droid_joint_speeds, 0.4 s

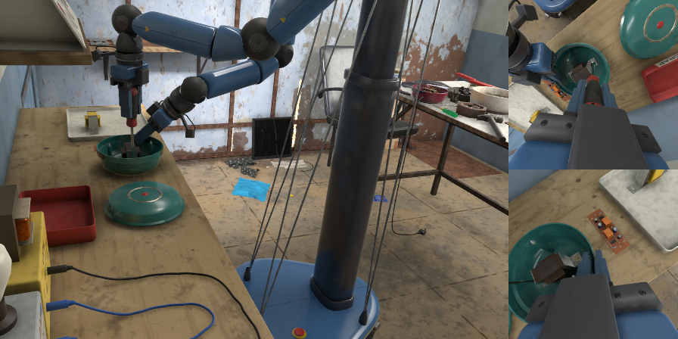R joints -18 -3 84 -38 -51 60, 531 -178 857, 65 -28 -71, -42 -91 -2, 11. L joints -29 35 64 0 -99 167, 568 -55 979, 0 0 -100, 67 74 0, 30. Torso joints 803. Base. Camera 710 1100 1350, -36 -84 -41, -93 36 8

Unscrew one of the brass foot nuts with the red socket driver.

[0.00, 0.00, 0.00, 0.00, 0.00, 0.00, 1.00, -0.02, -0.02, 0.21, -0.03, -0.15, -0.32, 1.00, 0.000, 0.000, 0.000, 0.000]
